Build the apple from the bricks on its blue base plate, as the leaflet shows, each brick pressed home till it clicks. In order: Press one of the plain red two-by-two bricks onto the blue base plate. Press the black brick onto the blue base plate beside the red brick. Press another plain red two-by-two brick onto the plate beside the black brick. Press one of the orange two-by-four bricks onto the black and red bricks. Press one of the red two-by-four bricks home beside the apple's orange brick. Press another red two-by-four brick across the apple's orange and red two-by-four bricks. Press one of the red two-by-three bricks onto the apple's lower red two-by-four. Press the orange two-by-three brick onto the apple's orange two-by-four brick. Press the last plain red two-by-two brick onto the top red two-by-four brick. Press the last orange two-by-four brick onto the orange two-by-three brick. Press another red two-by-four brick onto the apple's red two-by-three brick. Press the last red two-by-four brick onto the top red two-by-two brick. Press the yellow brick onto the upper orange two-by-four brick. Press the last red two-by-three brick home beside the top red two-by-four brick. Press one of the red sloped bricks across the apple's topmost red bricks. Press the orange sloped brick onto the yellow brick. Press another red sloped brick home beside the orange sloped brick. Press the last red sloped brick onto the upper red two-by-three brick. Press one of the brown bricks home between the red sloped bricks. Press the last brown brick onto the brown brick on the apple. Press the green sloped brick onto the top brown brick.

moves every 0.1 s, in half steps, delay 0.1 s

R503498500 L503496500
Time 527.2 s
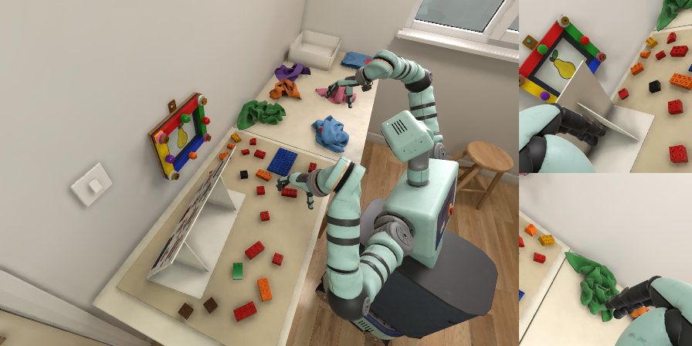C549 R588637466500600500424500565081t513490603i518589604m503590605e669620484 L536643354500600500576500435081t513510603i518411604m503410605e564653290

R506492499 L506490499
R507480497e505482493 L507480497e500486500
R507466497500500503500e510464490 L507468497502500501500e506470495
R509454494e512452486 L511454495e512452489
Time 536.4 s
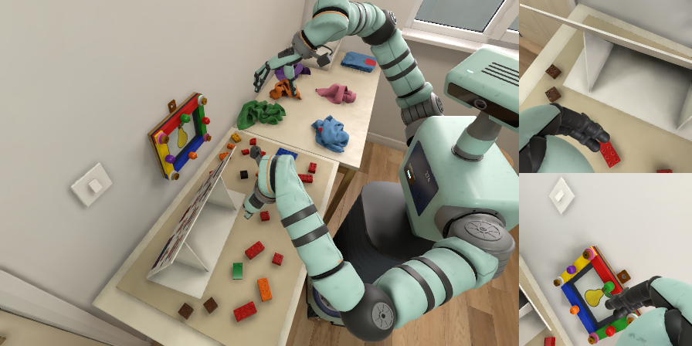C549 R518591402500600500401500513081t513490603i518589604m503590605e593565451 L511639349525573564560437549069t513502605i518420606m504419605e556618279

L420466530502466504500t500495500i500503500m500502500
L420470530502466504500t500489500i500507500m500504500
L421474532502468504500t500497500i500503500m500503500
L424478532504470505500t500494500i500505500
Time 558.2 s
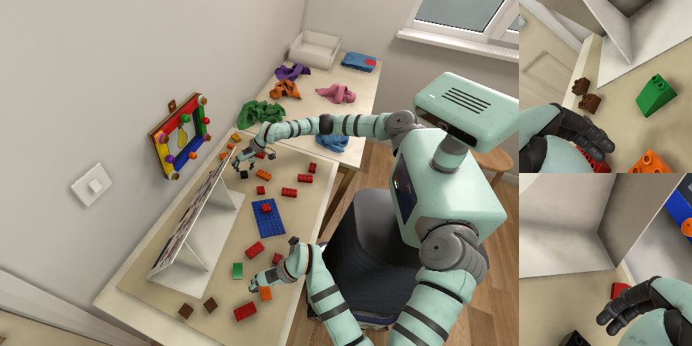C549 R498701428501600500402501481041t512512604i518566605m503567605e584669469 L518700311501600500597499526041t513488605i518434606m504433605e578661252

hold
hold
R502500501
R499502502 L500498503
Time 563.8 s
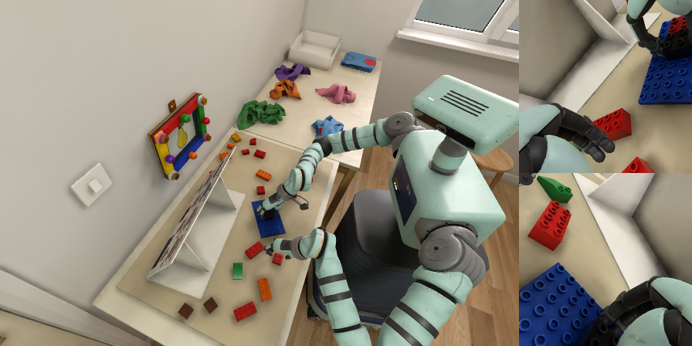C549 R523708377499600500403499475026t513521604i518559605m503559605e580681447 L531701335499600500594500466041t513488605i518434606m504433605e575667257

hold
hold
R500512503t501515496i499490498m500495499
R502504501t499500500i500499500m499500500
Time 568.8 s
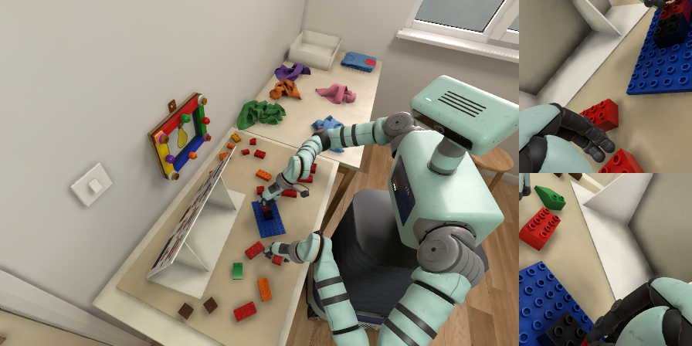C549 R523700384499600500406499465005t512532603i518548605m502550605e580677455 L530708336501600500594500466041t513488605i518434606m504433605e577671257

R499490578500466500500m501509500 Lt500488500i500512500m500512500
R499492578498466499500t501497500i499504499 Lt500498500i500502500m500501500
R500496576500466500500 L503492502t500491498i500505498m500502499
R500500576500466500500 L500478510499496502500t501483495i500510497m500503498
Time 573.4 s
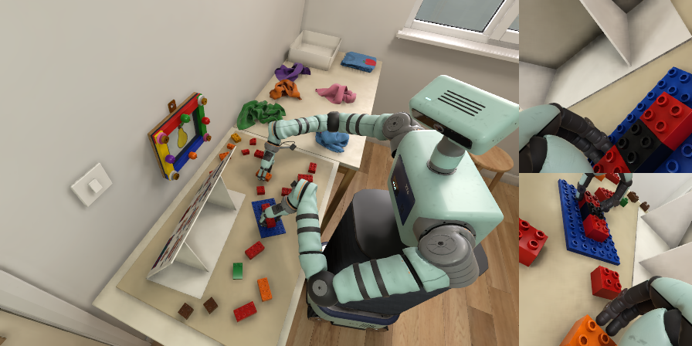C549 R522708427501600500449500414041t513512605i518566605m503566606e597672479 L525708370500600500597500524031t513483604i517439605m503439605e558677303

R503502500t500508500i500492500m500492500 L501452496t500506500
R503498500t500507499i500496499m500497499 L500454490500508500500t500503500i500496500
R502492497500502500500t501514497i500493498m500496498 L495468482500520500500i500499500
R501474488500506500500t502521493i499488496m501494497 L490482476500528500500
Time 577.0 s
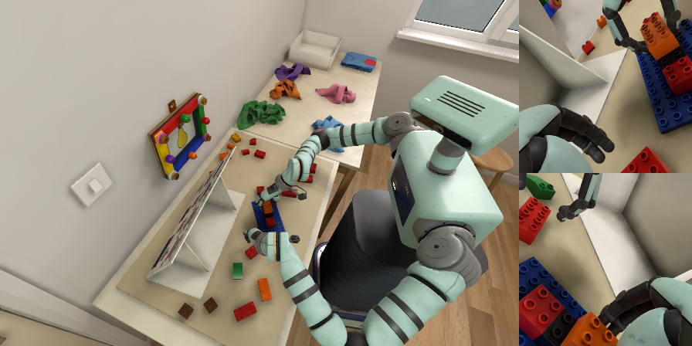C549 R522702383501600500403501476026t513520604i518559605m504559605e578676453 L511701343500600500564500423041t513488604i517433605m503434605e567666265

R503516502 L502498501500502500500
R502516501
hold
hold
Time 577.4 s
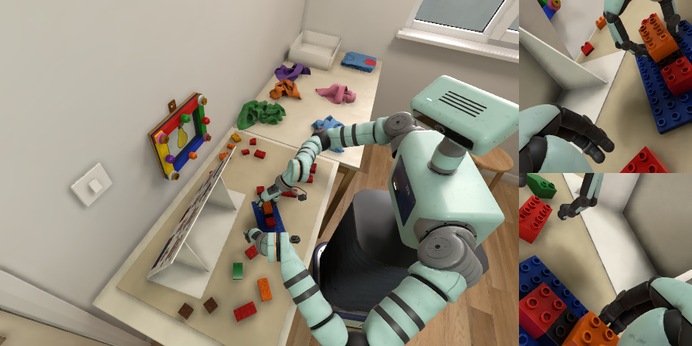C549 R522703383500600500403500476026t513520604i518559605m504559605e579677452 L511701343500600500563500422041t513488604i517433605m503434605e567667265

R503514502t503525492i499485497
R503516502t504529489i499483495m500491497
R503518502t504530489i499482495
R503518502t503529489i499482494m500490497
R502516501
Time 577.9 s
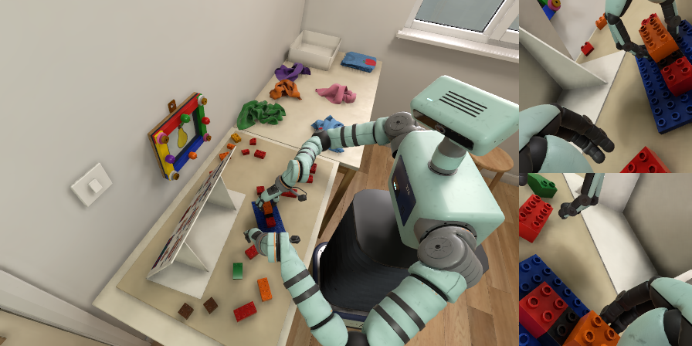C549 R522704383500600500403500476026t513521604i518559605m503559605e579677452 L511701343500600500563500422041t513488604i517433605m503434605e567667265

hold
hold
R503508502t502523493i499486496m500493498
R503504502t501508498i500495499m500497499
R502502501t500499500i500501500m500501500
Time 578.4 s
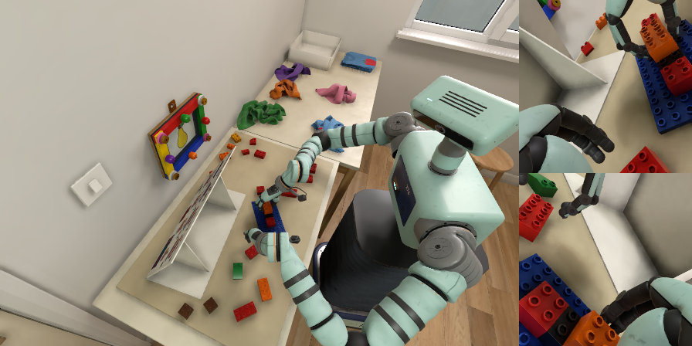C549 R522704383501600500403501476026t512520604i518559605m503559605e579677452 L511701343500600500563500422041t513488604i517433605m503434605e567667265

R503500502t500499500
R503498502t500499500i500502500m500502500
R504490501t500498500i500502500m500502500
R504470501t500494500i500506500m500506500
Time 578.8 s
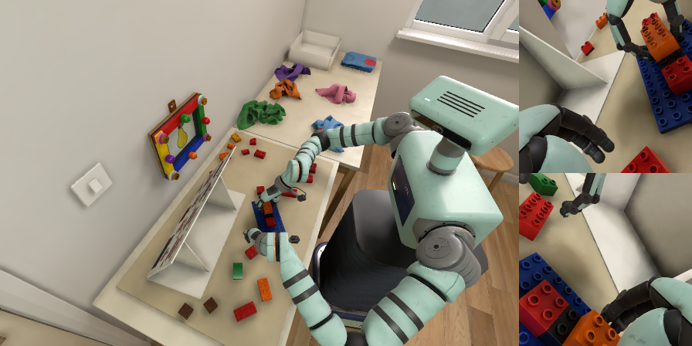C549 R522704383501600500403501476031t513518604i518561605m503561605e579677453 L511701343500600500563500422041t513488604i517433605m503434605e567667265

R503454502t500494500i500506500m500506500
R507456505500494500500i500504500m500504500
R510466510500486500500t500498500
R517480517500476500500
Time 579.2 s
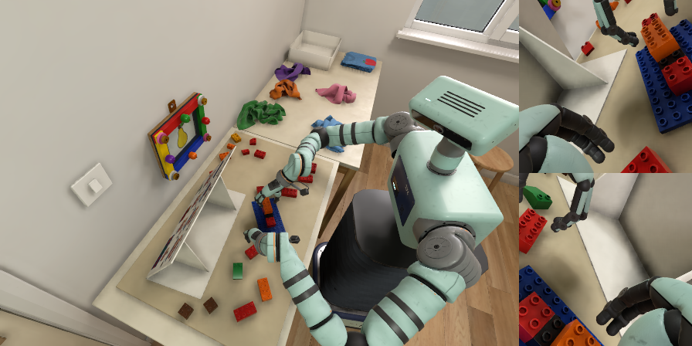C549 R523696384501600500404501472042t512512604i518566605m503567605e577674453 L511701343500600500563500422041t513488604i517433605m503434605e567666265

R523492523500468500500
R524498525500466500500 L502496501
R524498525500466500500
R524500525500466500500
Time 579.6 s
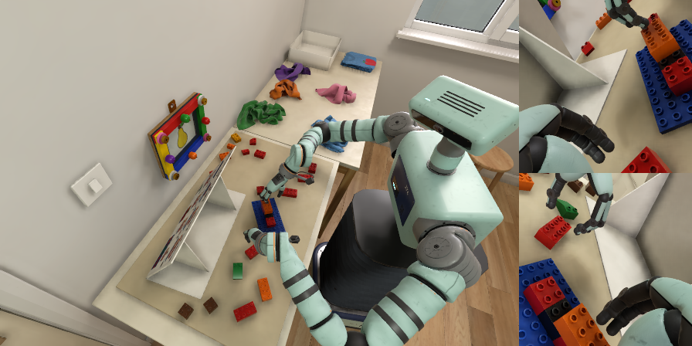C549 R527695388500600501413501450042t512512604i518566605m503567605e580673461 L511701343500600500563500422041t513488604i517433605m503434605e567666265

R524502525500466500500
R524502525498466499500
R524502525498466499500
R524504525500466500500
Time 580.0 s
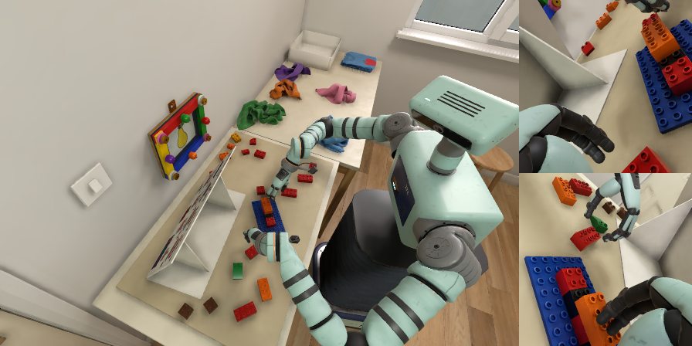C549 R532695394500600500429500429042t512512604i518566605m503567605e586673468 L511701343500600500563500422041t513488604i517433605m503434605e567666265

R524504525500466500500
R524506525500466500500
R525506523500466500500
R524508525501464498500
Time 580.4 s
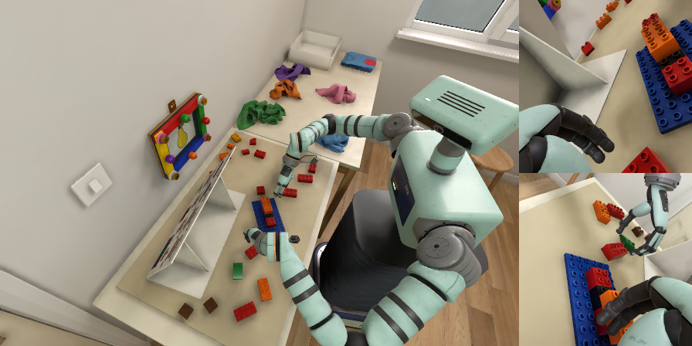C549 R537697399499600500450500413042t512512604i518566605m503567605e591672474 L511701343500600500563500422041t513488604i517433605m503434605e567666265

R524508525501464498500
R524510525498466499500
R524510522498468499500
R519506518500474500500e509506501
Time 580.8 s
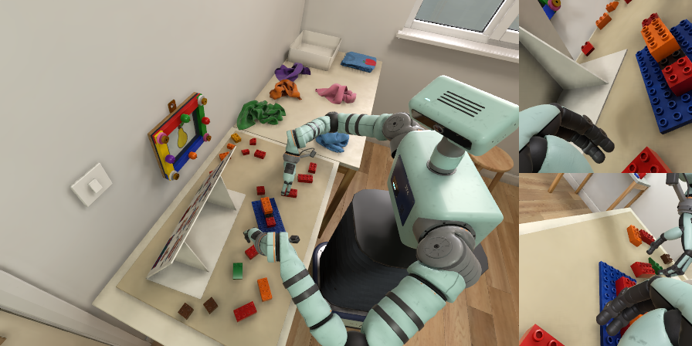C549 R542699404500600500475499403042t512512604i518566605m503567605e595672478 L511701343500600500563500422041t513488604i517433605m503434605e567666265

R514504512500482500500
R508500506
hold
hold
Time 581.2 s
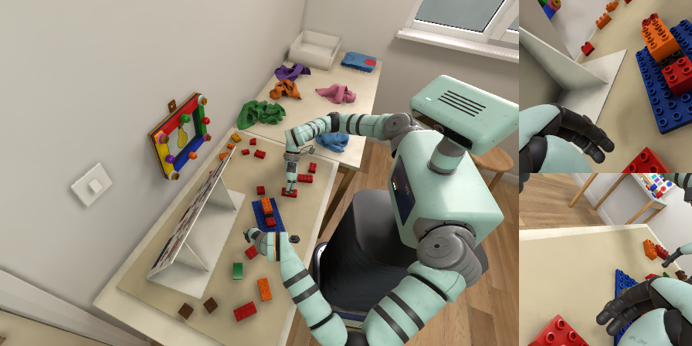C549 R545701407500600499486499401042t512512604i518566605m503567605e597673479 L511701343500600500563500422041t513488604i517433605m503434605e567666265

hold
R501510498
R501522498503500500500
R502528501
R502528501
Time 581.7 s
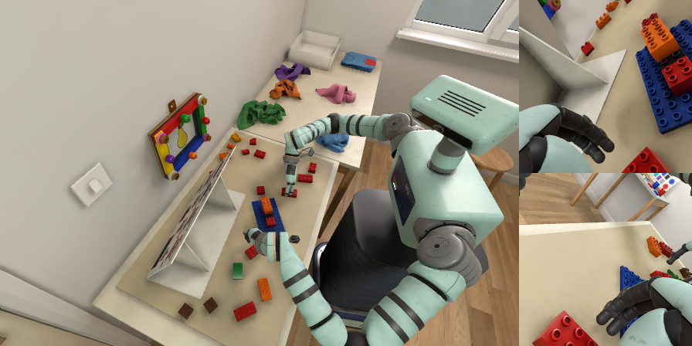C549 R545704406500600501486501401042t512512604i518566605m503567605e597674478 L511701343500600500563500422041t513488604i517433605m503434605e567666265

R503522500
R503512500t500503500i500498500m500498500
R500506500t500509500i500492500m500492500
R500502500t500512500i500488500m500488500
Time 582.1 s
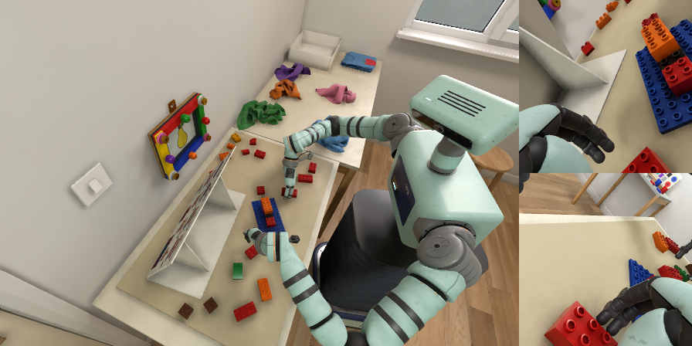C549 R545709407500600501486501401040t512513604i518565605m503566605e599677477 L511701343500600500563500422041t513488604i517433605m503434605e567666265

R503498500t500508500i500492500m500492500
R503492500t501504499i500499500m501500500
R499480494500504500500t501513497i499495499m501499499
R495468489499512502500t502521494i499490497m500496498
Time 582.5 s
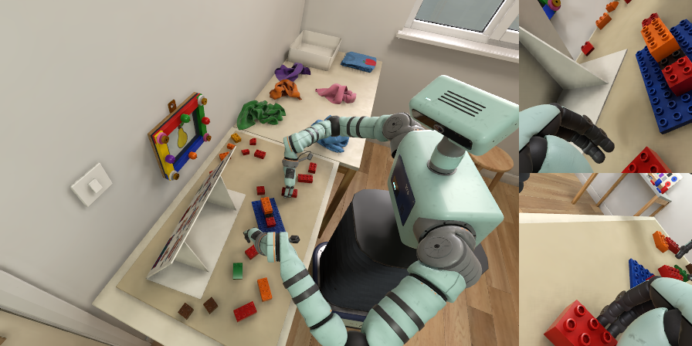C549 R544708406500600501485501401029t513518605i518560605m503560605e599677477 L511701343500600500563500422041t513488604i517433605m503434605e567666265

R491466479499522502500i499488496
R484472467500530500500t502521494i499485496m500491497
R482476463500534500500t502520494
R481474465499534502500
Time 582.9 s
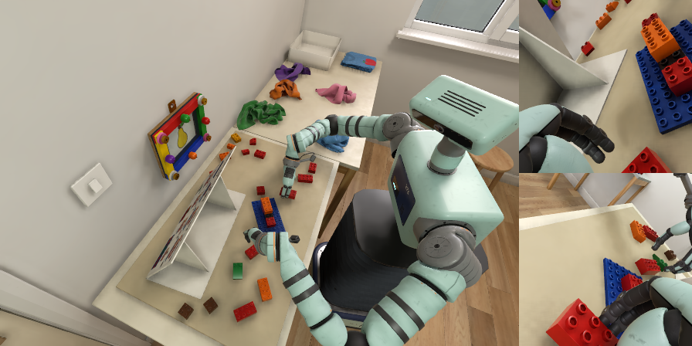C549 R541702401500600501467501406026t513521604i517559605m503560605e595675476 L511701343500600500563500422041t513488604i517433605m503434605e567666265

R482474463499534502500i500486496e472502473
R482474463500536500500e470500469
R482474463500536500500
R482474463500536500500
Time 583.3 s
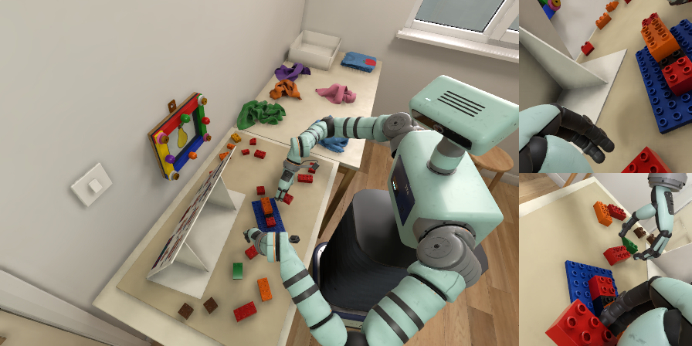C549 R537697393501600501443501418026t513520604i517559605m503559605e589674471 L511701343500600500563500422041t513488604i517433605m503434605e567666265

R482478463499536502500
R482482463499536502500
R482490463500536500500
R482496463500536500500
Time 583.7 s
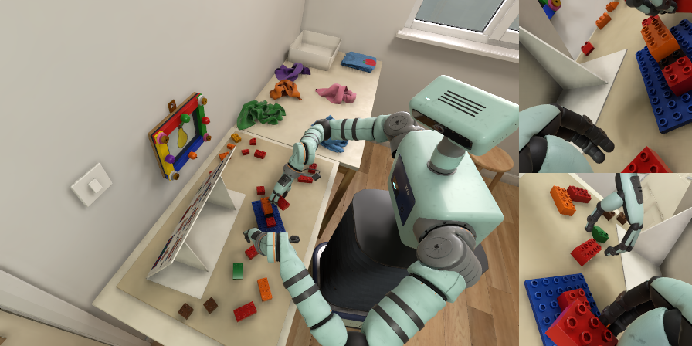C549 R532693384500600500423500437026t513520604i518559605m503559605e582672464 L511701343500600500563500422041t513488604i517433605m503434605e567666265

R482498463499534502500
R483496466500534503500
R483494466502534501500
R484498467500534500500
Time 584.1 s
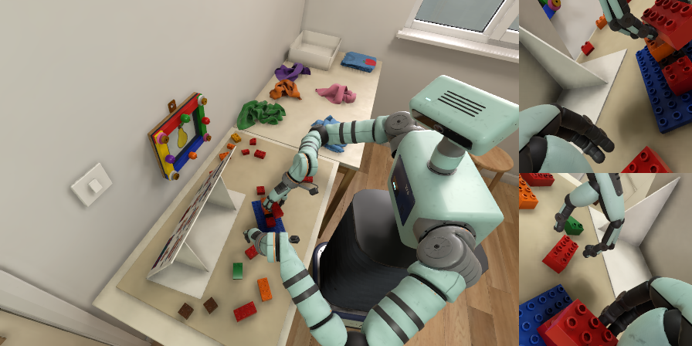C549 R527693376500600501409501459026t513520604i518559605m503559605e576671453 L511701343500600500563500422041t513488604i517433605m503434605e567666265

R488506475499526502500
R494514484499516502500
hold
R502500501
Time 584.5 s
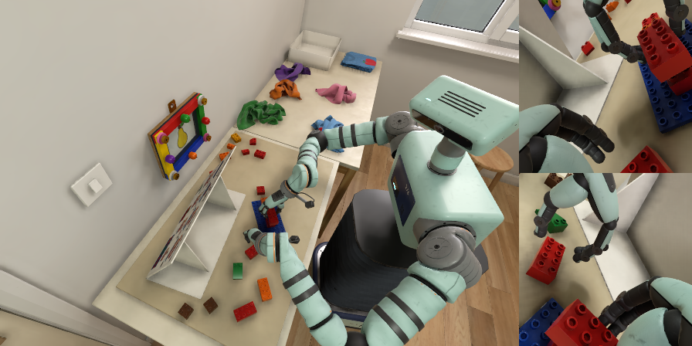C549 R525696371500600500403500476026t513520604i518559605m503559605e573671445 L511701343500600500563500422041t513488604i517433605m503434605e567666265

hold
hold
R503506502497500500500
R502514504496498499500
R501518506496498499500
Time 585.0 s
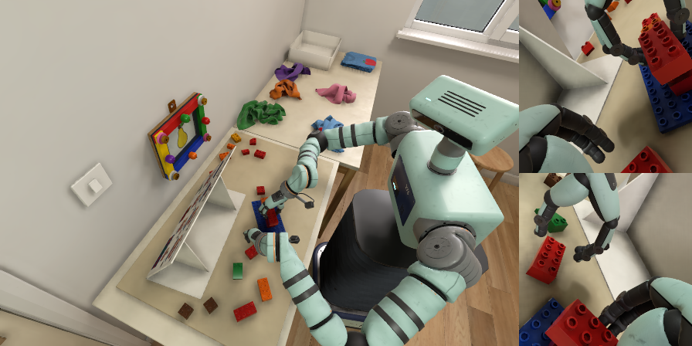C549 R525696371500600500403500475026t513520604i518559605m503559605e573672445 L511701343500600500563500422041t513488604i517433605m503434605e567666265

R502520504
R503518502
R503512502
R502508501
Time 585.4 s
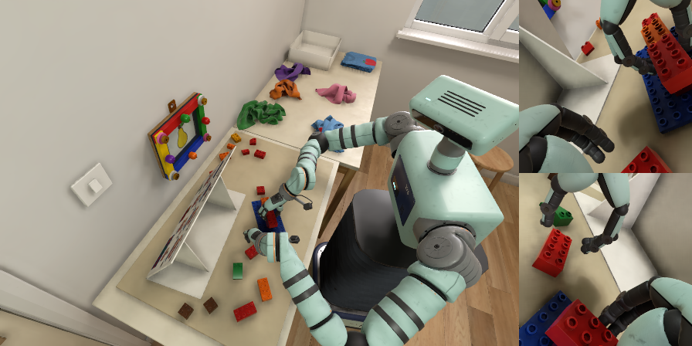C549 R525701371501600497403500475026t513520604i518559605m503559605e575675446 L511701343500600500563500422041t513488604i517433605m503434605e567666265

R502510501
R502514501t501521493m500493498
R500516503
R500514503
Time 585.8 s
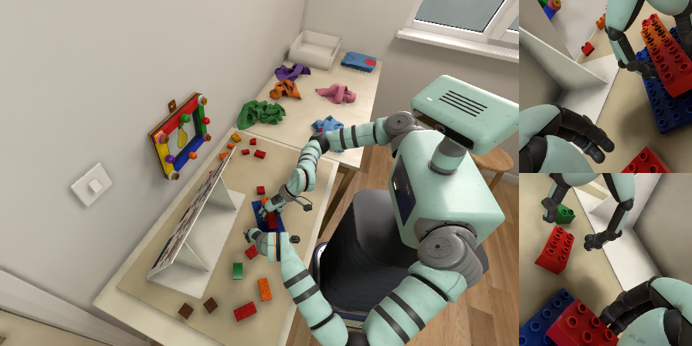C549 R525703371500600497403499475026t513520604i518559605m503559604e576676446 L511701343500600500563500422041t513488604i517433605m503434605e567666265

hold
hold
R502514504t502528491i500483495m500491498
R502516504t502529489i500482494
R500518503t503530489i499481494m501490497
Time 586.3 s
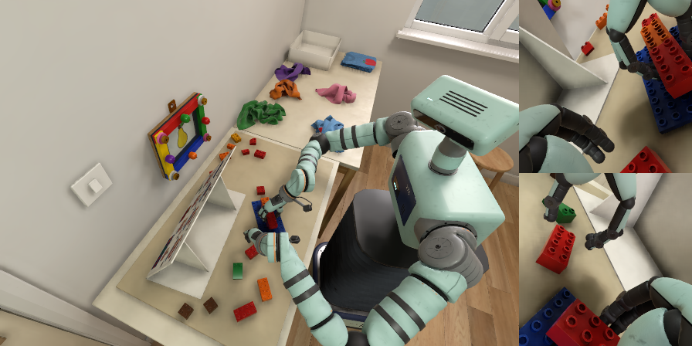C549 R525703371500600497403499475026t512520604i518558605m503559605e576676446 L511701343500600500563500422041t513488604i517433605m503434605e567666265

hold
R503516502
hold
hold
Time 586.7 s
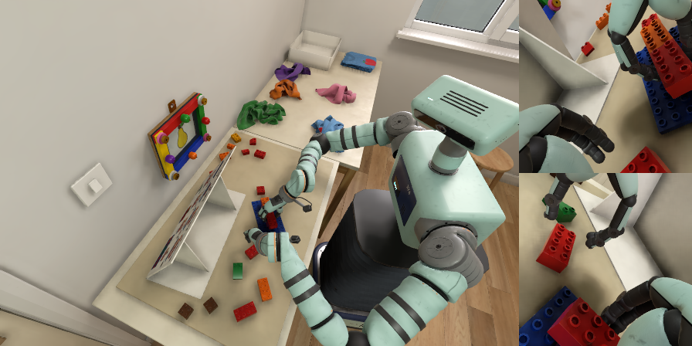C549 R525704371500600497403499475025t512520604i517558605m504559605e576676446 L511701343500600500563500422041t513488604i517433605m503434605e567666265

hold
R500510503t503523493i500486496m500493498 L500508500
R500504503t501508498i500495499m500497499 L500520500
R503504502t500499500i500501500m500501500 L500526503
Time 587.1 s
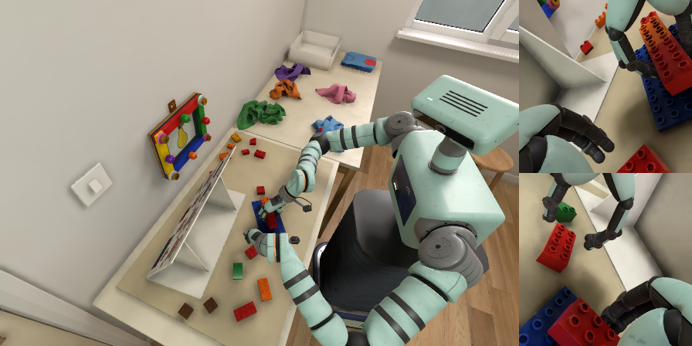C549 R525704371500600497403499475026t512520604i517558605m504559605e576676446 L511703343500600500563500422041t513488604i517433605m503434605e567667265

R503502502i500501500m500501500 L500526503
R503498502t500498500i500502500m500502500 L502520501
R503490502t500498500i500502500m500502500 L504510501t500497500i500503500m500503500
R502470501t500494500i500506500m500506500 L504504501t500491500i500508500m500508500
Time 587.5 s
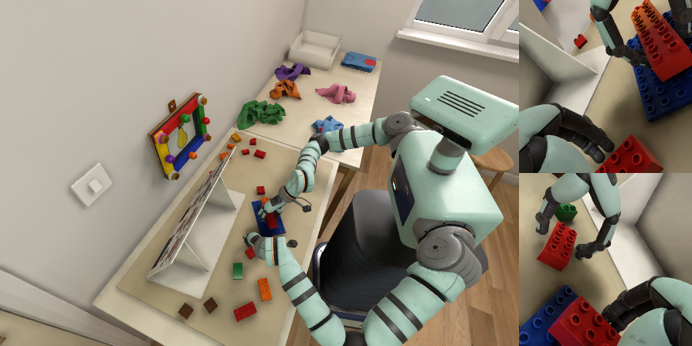C549 R525704372501600497403500475031t512517604i517561605m504561605e576677446 L511708343501600500563500422041t513488604i517433605m503434605e569670266

R502452504i500506500 L502502501t500488500i500512500m500512500
R499452522500494500500i500504500 Lt500498500i500502500m500501500
R496460544500488500500 L503494502t500492498i500504499m500501499
R493472573500480500500 L504478508499494502500t501484496i500508498m500503498
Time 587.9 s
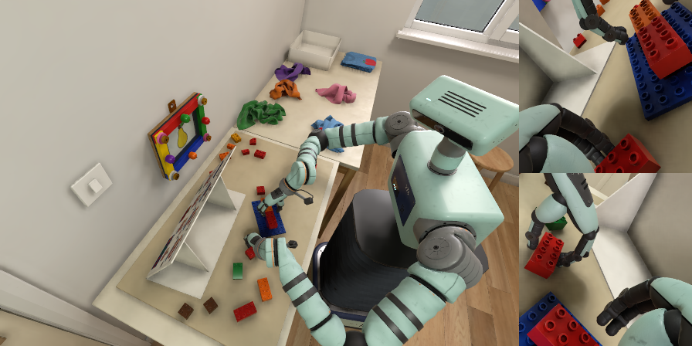C549 R524696375501600497404500472041t512512604i517566605m504566605e575673448 L511709343500600501563500422030t513482605i518440606m503440606e569671266

R492484595502472501500 L507460515499488502500t502479494i500513497m501507498
R491490604502468501500 L510452527500478500500
R489492602500470500500 L513454536500468500500t502480494i499514496m500509498
R489496602501470498500e542492562 L516456540500464500500i499514496
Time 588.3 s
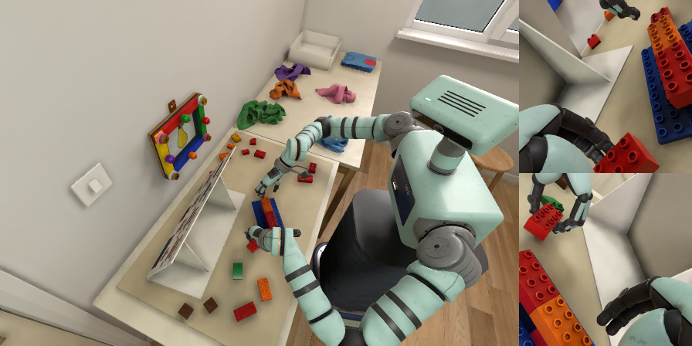C549 R522692395500600498412499452042t512512604i517566605m504566605e581669464 L512701347500600500573500431026t513479604i518441605m504440605e567668267

R489500602501470498500e542494552 L517460542500462500500
R489502602502470501500e539494545 L516468540500462500500
R489504602502468501500e533492536 L516478540500462500500
R489508602502468501500e526494526 L517490542501462498500
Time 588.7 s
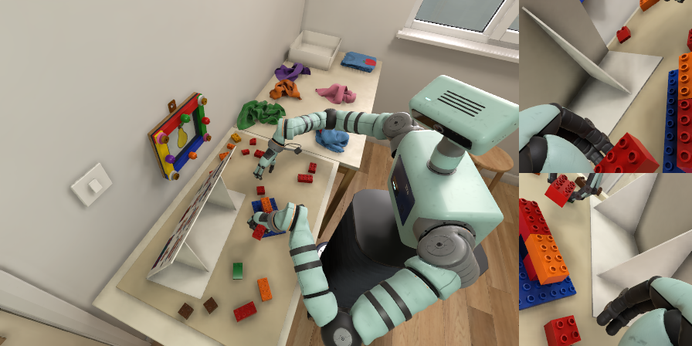C549 R519693418501600499426500433042t512512604i517566605m504566605e591667477 L515694356500600500589500455026t513480604i517441605m503441605e560666275

R490510601502470501500e519494518 L516498540500462500500
R491514599503470500500e510496510 L516500540500462500500
R490516601503470500500 L517498539500462500500
R490518598502470501500 L517498539500462500500
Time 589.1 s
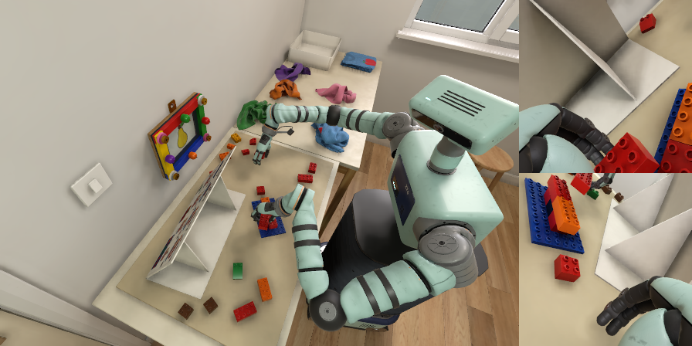C549 R517696441501600499443500418042t512512604i517566605m504566605e596666482 L519694365500600500598500483026t513480604i517441605m503441605e555666287

R490518591502470501500 L516498540500462500500
R494516571502476501500 L517498539500464500500
R497510549503484502500 L516500536502464501500e494500564
R500504524504492501500 L514500529502470501500
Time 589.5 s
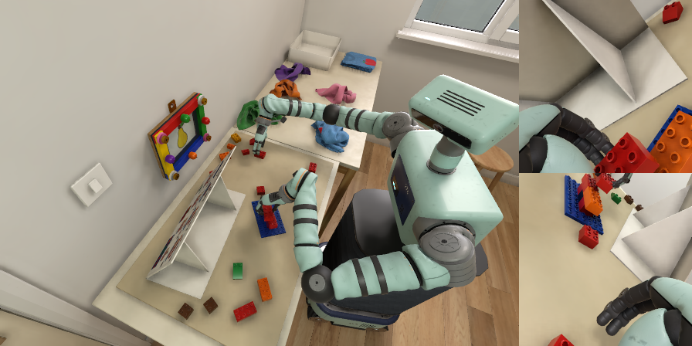C549 R514701459500600499460499408042t512512604i517566605m504566605e594664481 L522694374500600500599500511026t513480604i517441605m503441605e552665302

L511498520500480500500
L507498507500490500500
R502496497500500500500
hold
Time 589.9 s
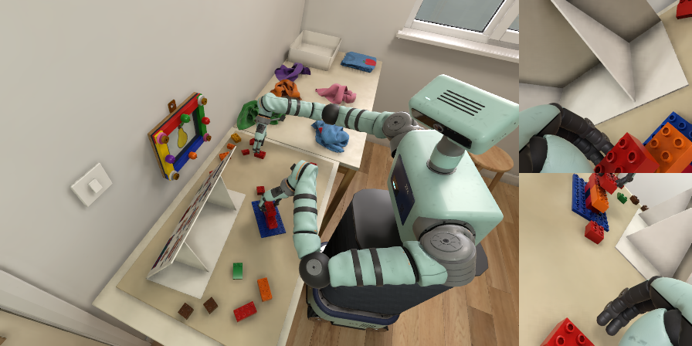C549 R514701461500600500463500407042t512512604i517566605m504566605e593663481 L523695378500600500597500524026t513480604i517441605m503441605e551664310

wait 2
Lt500480494m501508497
R501496496 L502496497
L503496495
hold
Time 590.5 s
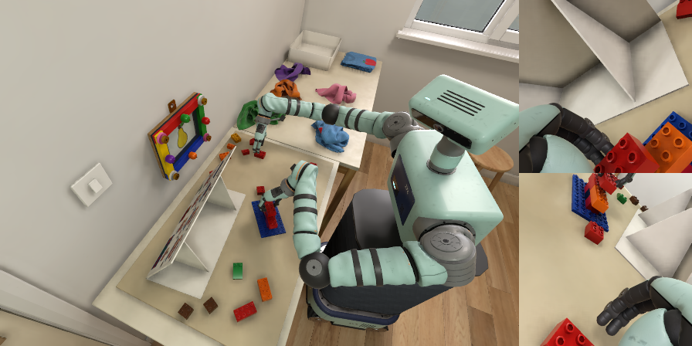C549 R514701461500600500463500407042t512512604i517566605m504566605e592663481 L523695378500600500597500524026t513480604i517441605m503441605e551664310

hold
hold
L501502498500498500500
L501506498500498503500
L504508498500498503500
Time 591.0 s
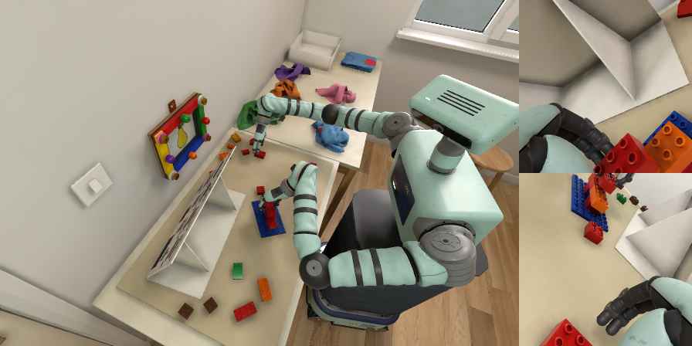C549 R514701461500600500463500407042t512512604i517566605m504566605e592663481 L523695378500600500597500524026t512480604i517441605m504441605e551664310

L504508498
L501508498
L501508498
L502512497t502479494
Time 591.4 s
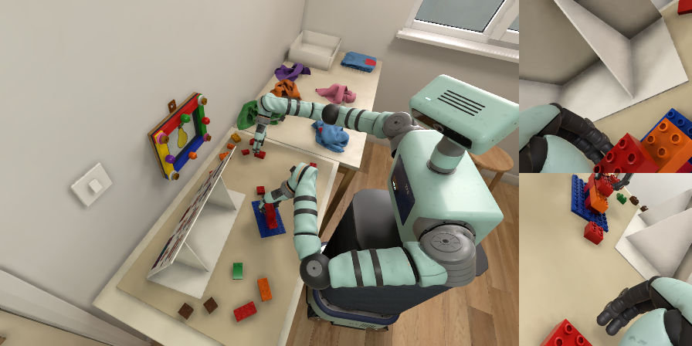C549 R514701461500600500463500407042t512512604i517566605m504566605e592663481 L523697378499600500597501525026t512480604i517441605m504441605e551666310

L502516497
L501516498
hold
hold
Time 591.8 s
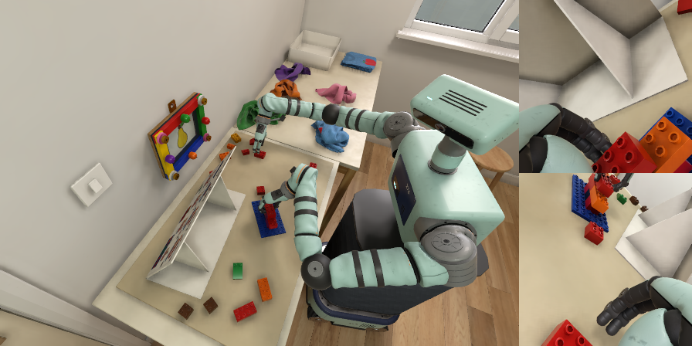C549 R514701461500600500463500407042t512512604i517566605m504566605e592663480 L523698378498600500597502525026t512480604i517442605m504441604e552667310

L502506497
L502500497
L502496497
L502492497
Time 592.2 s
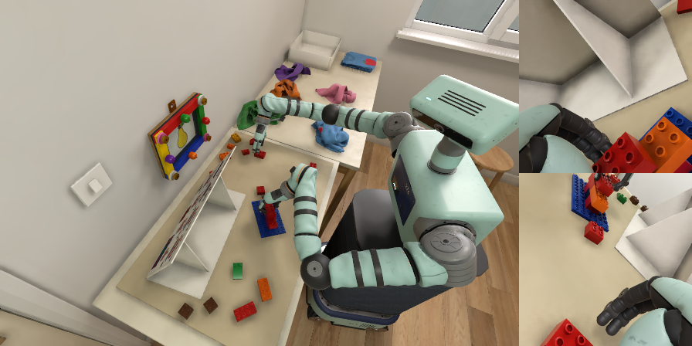C549 R514701461500600500463500407042t512512604i517566605m504566605e592663480 L523698378499600500597501525026t512480604i517442605m504441605e552666310

L504492498
hold
hold
hold
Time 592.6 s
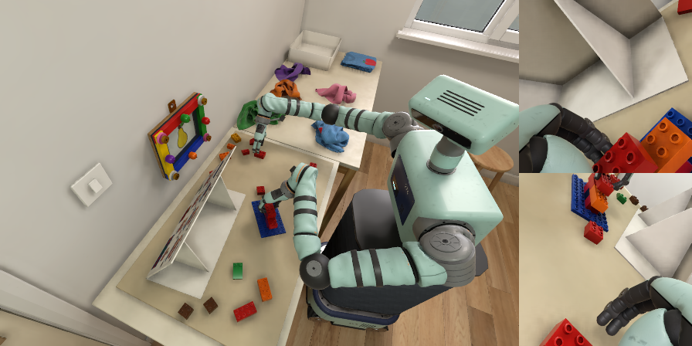C549 R514701461500600500463500407042t512512604i517566605m504566605e592663481 L523697378499600500597501525026t512480604i517441605m504441605e551666310

L501494498
L501494498502500501500
L501498498
L501504498
L504506498
